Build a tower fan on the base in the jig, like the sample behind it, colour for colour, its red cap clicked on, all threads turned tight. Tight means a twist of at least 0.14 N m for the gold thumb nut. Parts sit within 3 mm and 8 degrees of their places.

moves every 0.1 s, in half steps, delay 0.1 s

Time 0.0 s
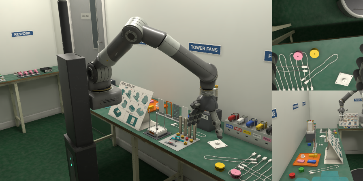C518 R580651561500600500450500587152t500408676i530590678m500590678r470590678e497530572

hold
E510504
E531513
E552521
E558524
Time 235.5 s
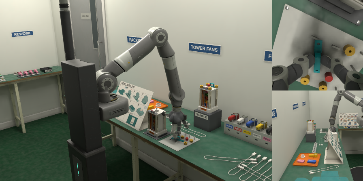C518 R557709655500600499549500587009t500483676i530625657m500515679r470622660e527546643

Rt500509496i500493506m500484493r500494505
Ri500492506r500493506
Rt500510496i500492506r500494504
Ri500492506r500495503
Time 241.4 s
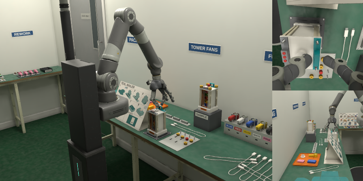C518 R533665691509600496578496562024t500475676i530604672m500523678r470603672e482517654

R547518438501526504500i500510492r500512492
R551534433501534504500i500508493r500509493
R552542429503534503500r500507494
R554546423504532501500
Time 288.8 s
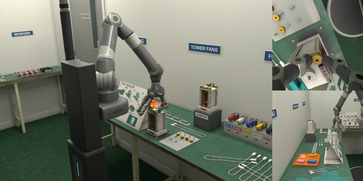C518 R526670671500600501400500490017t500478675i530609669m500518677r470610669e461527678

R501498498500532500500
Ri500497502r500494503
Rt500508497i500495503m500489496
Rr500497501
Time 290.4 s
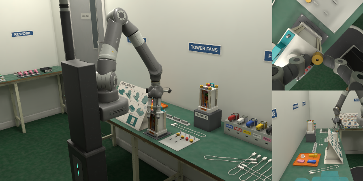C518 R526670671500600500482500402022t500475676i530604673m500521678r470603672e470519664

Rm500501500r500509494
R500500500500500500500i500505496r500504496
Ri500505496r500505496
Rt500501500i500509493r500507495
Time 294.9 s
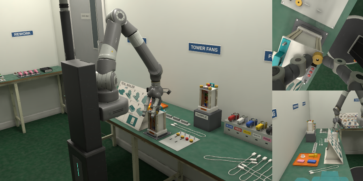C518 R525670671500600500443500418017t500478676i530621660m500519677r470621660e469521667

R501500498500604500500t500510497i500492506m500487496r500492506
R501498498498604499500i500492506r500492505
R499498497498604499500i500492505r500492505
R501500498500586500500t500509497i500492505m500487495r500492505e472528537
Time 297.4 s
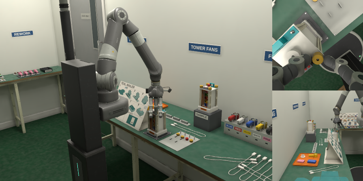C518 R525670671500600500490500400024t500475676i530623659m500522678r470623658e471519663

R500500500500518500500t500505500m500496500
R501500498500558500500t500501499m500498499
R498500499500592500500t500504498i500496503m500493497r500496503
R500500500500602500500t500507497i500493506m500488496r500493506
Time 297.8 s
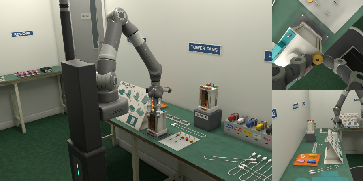C518 R526670671500600500478500402019t500478676i530625657m500520678r470624657e470520665

R500500500500604500500t500509496i500493506m500488495r500493506
R501500498500604500500t500510497i500492506m500488496r500492506e471524541
R501500498500604500500i500492506m500488496r500492506
R501500498500604500500i500492506r500492506
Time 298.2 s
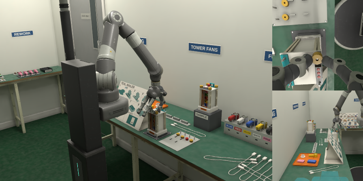C518 R526670671500600500411500455017t500478675i530617663m500518677r470617663e463524674

R498500499500586500500i500492505r500492505
R499500497500546500500i500492505r500492505
Ri500492505r500492505
Rt500508497i500492505m500489496r500492505
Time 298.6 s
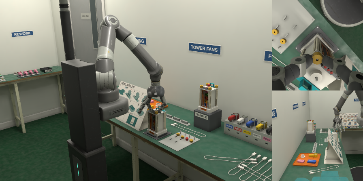C518 R526670671500600500401500514016t500479676i530607670m500518677r470607670e457530682

Rt500509497m500488496r500494503
Rt500505498i500499501m500493498r500499501
Rt500501500i500503498m500499500r500504498
R500500500500482500500t500499500i500504497m500501500
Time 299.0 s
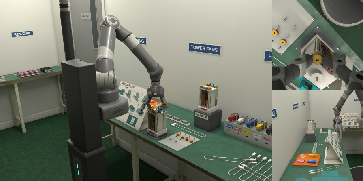C518 R526670671500600500401500514017t500479676i530600675m500518677r470600675e457530682

R500500500500442500500t500497500i500503498m500503500
R499500497500410500500r500501499
R500500500500398500500e536466451
R499500502500396500500
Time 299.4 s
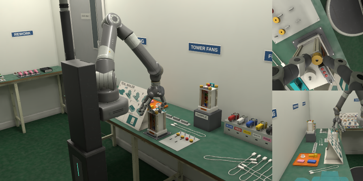C518 R525670671500600500403500475022t500475676i530604672m500521678r470604673e461526677

R500500500500396500500
R500500500500398500500i500502499r500503498
R500498500500398500500i500510494r500510493
R500498500500414500500i500514490m500501500r500515490
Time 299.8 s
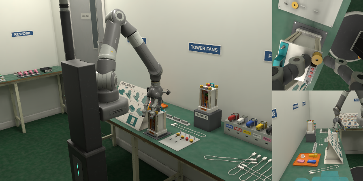C518 R525670671500600500451500413023t500475676i530605672m500522678r470604672e468521667

R500500500500454500500r500515490
Rr500510492
Ri500506495
Rr500504496
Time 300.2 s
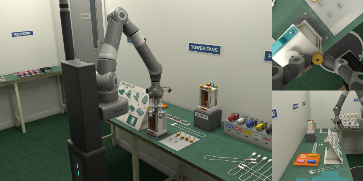C518 R525670671500600500490500401024t500475676i530614666m500522678r470620661e471519663

Rt500505500i500511491m500496500
hold
R500500500500518500500t500505500m500496500
R501500498500558500500t500502499m500498499
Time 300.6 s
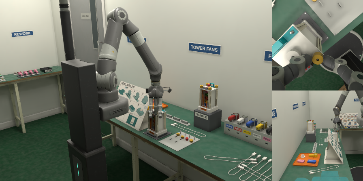C518 R525670671500600500489500401020t500477676i530622660m500521678r470619662e471519663

R500500500500590500500t500504498i500498501m500493497r500503498
R500500500500602500500t500508496i500494505m500488495r500498501
R500500500500604500500t500509496i500493506m500487495r500494505
R501500498500604500500t500510497i500492506r500492506
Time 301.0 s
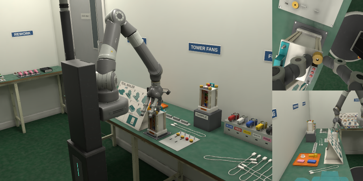C518 R525670671500600500435500424017t500478676i530621660m500519677r470620661e467522670

R501498498500604500500i500492506r500492506
R499498497500604500500t500509497i500492506r500492505e468530544
R499500497500586500500i500492505r500492505
R501500498500544500500i500492505r500492505
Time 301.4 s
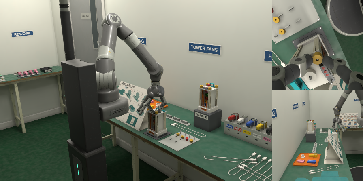C518 R526670671500600500400500494017t500479676i530612667m500519677r470610668e460528680

R501498498500512500500i500492505r500492504
Ri500492504r500494503
R498500499
Rt500506498i500499501m500492498
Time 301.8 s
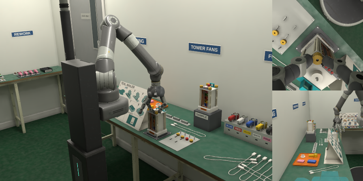C518 R526670671500600501401500515017t500479676i530603673m500519677r470601674e458530682

Rt500501500i500504498m500499500r500501499
R498500499499482502500t500499500i500505498m500501500r500502499
R498500499497442501500t500498500m500502500
R499500497500410500500i500501499
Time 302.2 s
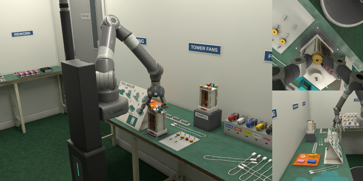C518 R525670671500600500400500509019t500477676i530603673m500519677r470601673e458530682

R498500499500398500500
R500500500500396500500
R499500502500396500500t500501499
R500498500500396500500
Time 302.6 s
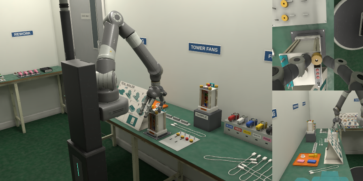C518 R525670671500600500421500439022t500475676i530604672m500521677r470602673e465523673

R501498498500396500500
R501500498500414500500
R500500500502456501500
hold
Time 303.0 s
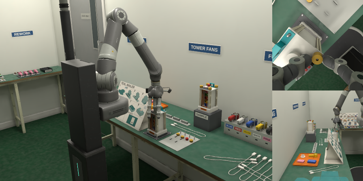C518 R525670671500600500478500402021t500476676i530604672m500521677r470602673e471519664

R500500500500500500500
hold
Rt500504501i500521485m500497501r500523484
hold
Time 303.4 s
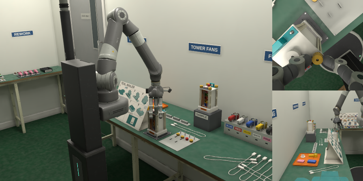C518 R526670671500600500490500401021t500476675i530604672m500521677r470602673e471519664

R500500500500512500500t500504500
R498500499500538500500t500502499i500504497m500496498r500504496
R498500499500560500500t500505497i500497502m500490496r500497502
R500500500500568500500t500508496i500492507m500487494r500493506
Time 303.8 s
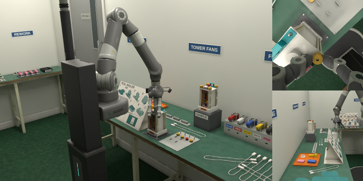C518 R525670671500600500476500403019t500478676i530624658m500520679r470624658e470519665

R502500501500570500500i500492506r500492506
R502500501500570500500t500510496i500492506m500487495r500492506e483514524
R501500498500568500500t500510497i500492506r500492506
R501498498500568500500i500492505r500492505
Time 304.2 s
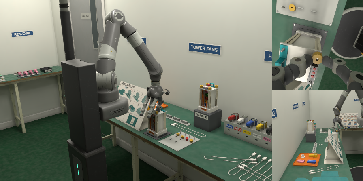C518 R525670671500600500430500429016t500478675i530615665m500518677r470615665e466522671

R501500498500568500500i500492505r500492505
R501500498500568500500i500492505r500492505
R499498497500570500500i500492505r500492505
R499500497499570502500i500493504r500492505
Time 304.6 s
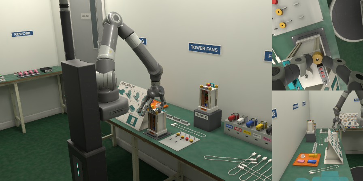C518 R526670671500600500404500474016t500478676i530606671m500518677r470606671e462526677

R499500497499558502500
R501500498498530499500
hold
R498500499500500500500i500499500r500501499
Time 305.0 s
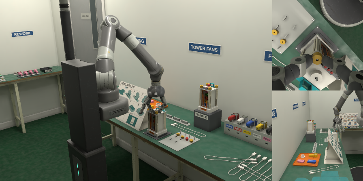C518 R526670671500600500401500514016t500479676i530599675m500518677r470598675e457531683

hold
Rt500506498m500492497r500501500
Rt500501500i500501500m500499500r500500501
R498502499500484500500t500499500m500501500r500499501
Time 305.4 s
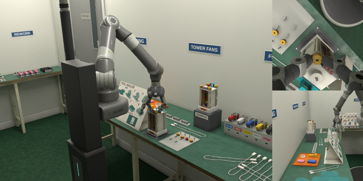C518 R526670671500600500401500514017t500478676i530598675m500518677r470600675e457531683

R498502499500444500500t500498500m500503500
R498500499500410500500t500498500
R501500498500400500500e537466449
R500500500500400500500t500500499
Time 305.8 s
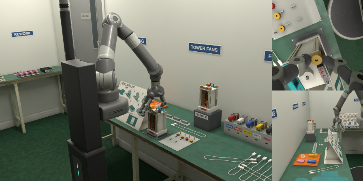C518 R525671671500600500406500466022t500475676i530599675m500521677r470598676e461527678

R500498500500398500500
R500498500500398500500
R500500500499400502500
R502500501499416502500
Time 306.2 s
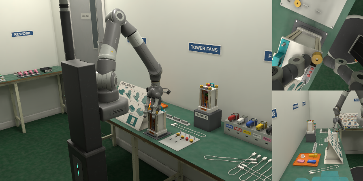C518 R525670671500600500458500409023t500475675i530599675m500521677r470598676e468521668

R502500501500456500500i500502499r500502499
R500500500500488500500i500513492m500501500r500511493
Ri500514492r500515490
Ri500511493r500511493
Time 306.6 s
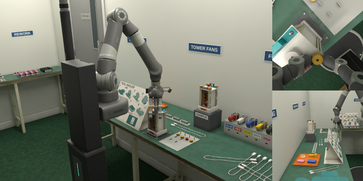C518 R526670671500600499487499401023t500475675i530606671m500521677r470604672e471519664

Rt500504501i500516487m500496501r500518486
R498500499502502501500
Rm500496500
Rt500506500m500500499
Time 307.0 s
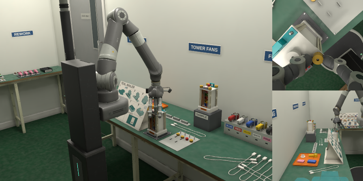C518 R526670671500600500486500401020t500477676i530621660m500520679r470621660e471519664

Rt500507499
Rt500504498i500500501m500494498
Rt500511495i500496504m500479492r500496504
Rt500518491i500493506m500467485r500493506
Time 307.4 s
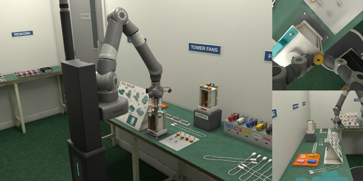C518 R525670671500600500486500401018t500479676i530625657m500520678r470624657e471519663

Rt500523490i500493506m500465483r500493506
Ri500492506r500492506
R498498499500506500500t500522490i500492506r500492506
R498498499500522500500i500492506r500492506
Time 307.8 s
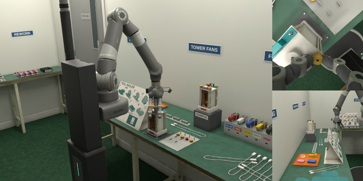C518 R526671671500600500485500401015t500480676i530616664m500518677r470616664e471519664

R500500500498534499500i500492505r500492505
R500500500498536499500t500518492i500492505m500472487r500492505
R500498500501536498500t500515494i500492505m500476490r500492505
R499498497501538498500t500510496i500492505m500485494r500492505
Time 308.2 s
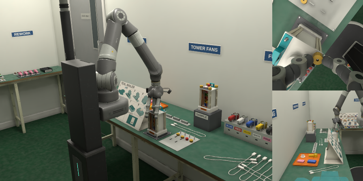C518 R526671671500600500462500408015t500480676i530606671m500518677r470606671e469520666

R499498497500538500500i500493504r500492504
R500500500500538500500t500511496i500496502m500483494r500496502
R500500500500538500500t500512496r500497501
R500498500500538500500t500511496i500499500m500485494r500497501
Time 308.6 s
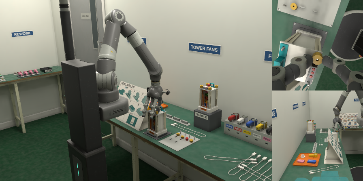C518 R525671671500600500439500420016t500479676i530599675m500518678r470598675e467522669

R500500500500538500500i500499500
R500500500500538500500i500498500r500498501
R501498498500536500500i500497501
R499500497500536500500
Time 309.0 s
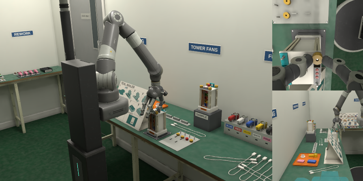C518 R525670671500600500417500444016t500479676i530596675m500518678r470595676e464524673

R499500497500538500500
R500500500500538500500t500513495m500482493
R501500498500538500500t500516494m500478491
R499500497500538500500
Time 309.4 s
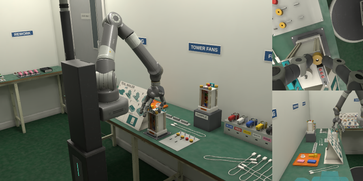C518 R526671671500600500405500470016t500479676i530595676m500518678r470595677e462526677

R499498497500532500500i500499500
R501498498500516500500t500518493m500475489
R500500500500504500500t500520492m500471487
Rt500521490i500501500m500468484
